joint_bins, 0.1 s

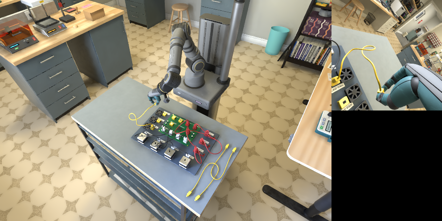R joints 30 22 56 99 -54 85 107, 467 7 998, -10 -4 -99, 33 -95 0, 1, tips 14 29 104, 13 48 106, 5 38 53. Torso joints 507. Base. Camera 1007 555 1758, -51 -45 -73, -62 78 -5

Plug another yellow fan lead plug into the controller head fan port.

132 114 131 141 134 114 142 0 128 128 128 128 128 128 128 128 128 128 128 128 128
